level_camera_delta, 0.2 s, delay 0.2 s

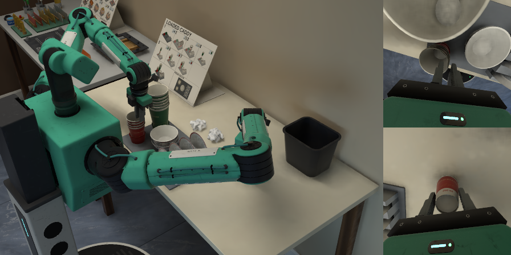R 166 1126 1303, 0 100 0, 86 1 -50, 55. L -254 1047 1526, -10 99 8, 64 12 -76, 18. Camera 1191, -3 59 81, 100 5 0

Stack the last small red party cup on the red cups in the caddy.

R484459504505502505499 L537436482478497481504
